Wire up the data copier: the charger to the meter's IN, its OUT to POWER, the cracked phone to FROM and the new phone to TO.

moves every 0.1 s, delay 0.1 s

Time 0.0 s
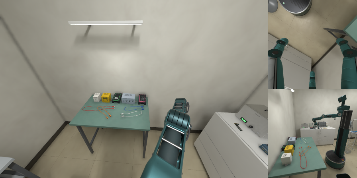C533 R584660347500600500496500600148t500416653i573542653m427542653e550582311 E499532

hold
E509510
E530535
E556565
E574586
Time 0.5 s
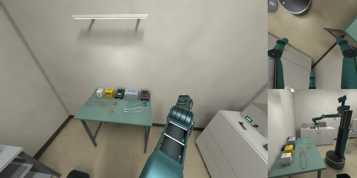C539 R595657339500600500506500600148t500416653i573542653m427542653e558579307 E504539

E575587
E556565
hold
hold
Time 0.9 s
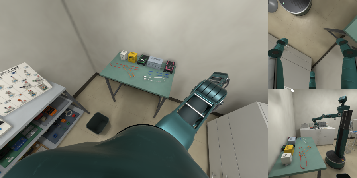C557 R621651315500600500532500595148t500416653i573542653m427542653e577573294 E519556

hold
hold
hold
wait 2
B505500500
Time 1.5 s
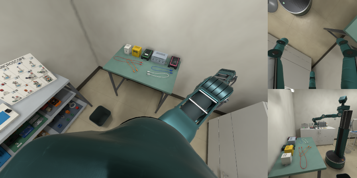C558 R623650314500600500533500594148t500416653i573542653m427542653e578572293 E520557

B516500500
B531500500
B544500500
B554500500
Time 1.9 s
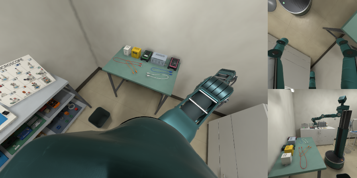C557 R623650315500600501533499594148t500416653i573542653m427542653e579572295 E520557

B560500500
B562500500
B559500500
B552500500
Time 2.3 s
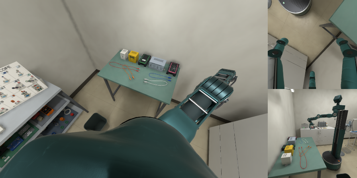C558 R622650314500600500533500594148t500416653i573542653m427542653e578572292 E520557

B543500500
B530500500
B515500500
B506500503
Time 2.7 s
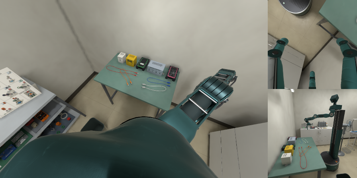C558 R622651313500600499533501594148t500416653i573542653m427542653e577572291 E520557

B507500510
B514500520
R500501503 B522501530
R501503507 B529501540
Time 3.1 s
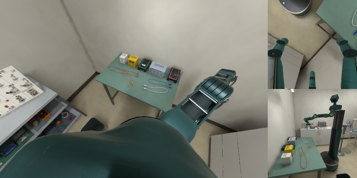C557 R623650315500600501533499594148t500416653i573542653m427542653e579572295 E520557

B536502548
R499501502 B542502555
R498499500 B547503562
B551503567
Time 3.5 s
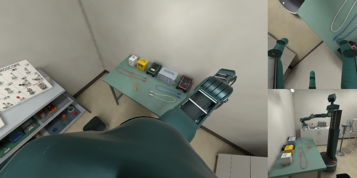C558 R622650314500600500533500594148t500416653i573542653m427542653e578573294 E520557

R499500502 B556504574
B559504577
B561505580
B562505582
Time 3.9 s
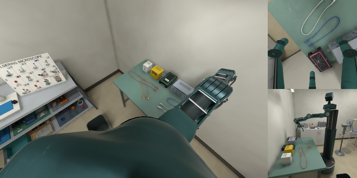C558 R622650314500600500533500594148t500416653i573542653m427542653e577573293 E520557

B563505583
B562505582
B561505582
B559505578
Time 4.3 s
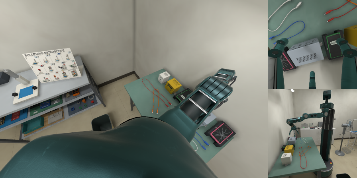C558 R622650314500600500533500594148t500416653i573542653m427542653e577573293 E520557

B557504574
B553504568
B548504563
B543503557
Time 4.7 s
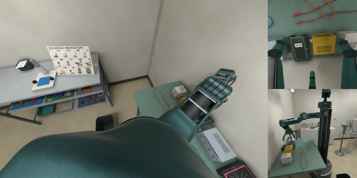C558 R622650314500600500533500594148t500416653i573542653m427542653e577573293 E520557

B538503548
R500499498 B532502540
B525502531
B518501522
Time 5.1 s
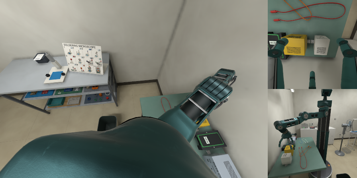C558 R622650314500600500533500594148t500416653i573542653m427542653e578573292 E520557

R500499497 B510501513
R500499496
hold
hold
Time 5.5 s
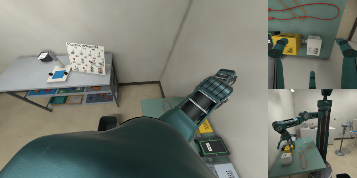C558 R622650314500600500533500594148t500416653i573542653m427542653e578572293 E520557

hold
R500500502
hold
hold
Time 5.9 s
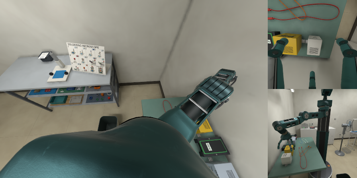C558 R623650314500600500533500594148t500416653i573542653m427542653e578572293 E520557

hold
hold
B500500500 E496500
E478500
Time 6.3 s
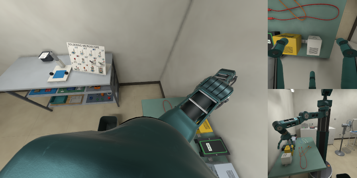C558 R622650314500600500533500594148t500416653i573542653m427542653e578572293 E520557

E449500
E414500
E383500
E363500
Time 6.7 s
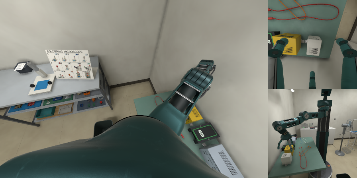C558 R593650344500600500504500600148t500416653i573542653m427542653e557572311 E503557

E357500
E366500
E389500
E424500
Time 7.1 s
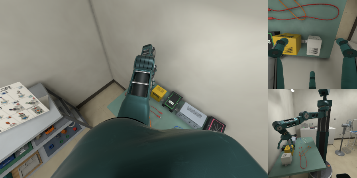C558 R517650373500600500449500586148t500416653i573542653m427542653e505572326 E470557

hold
hold
hold
hold
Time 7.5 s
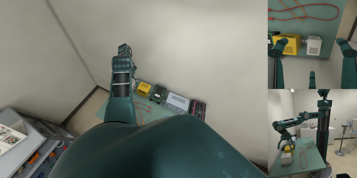C558 R497650374500600500438500578148t500416653i573542653m427542653e491572325 E462557

hold
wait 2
R499501502501503501500t500505500i495497500m505497500
R497503504503506502500t500511500i491495500m509495500
R494506507505512504500t500511500i490494500m510494500
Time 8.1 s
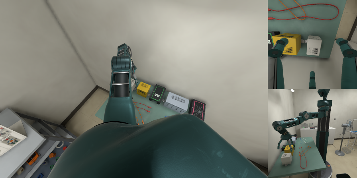C558 R496651374499600501440499580145t500419653i570540653m430540653e491574325 E462557

R491507511507518505500t500509500i491495500m509495500
R490509514509523506500t500506500i491495500m509495500
R488509516510527507500t500505500i491495500m509495500e506507500
R488509515509528507500t500506500i491495500m509495500e506508500
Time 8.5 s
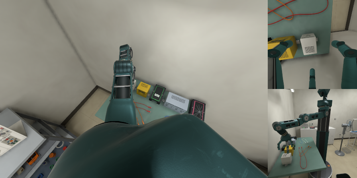C558 R492654379494599513464486592118t500431653i558533653m442533653e493579324 E462557

R487508514508529506500t500507500i491495500m509495500e504524496
R486508512506529506500t500508500i490494500m510494500e502534490
R485508509505530505500t500508500i490494500m510494500e500535489
R485507505504530503500t500508500i490494500m510494500e497533487
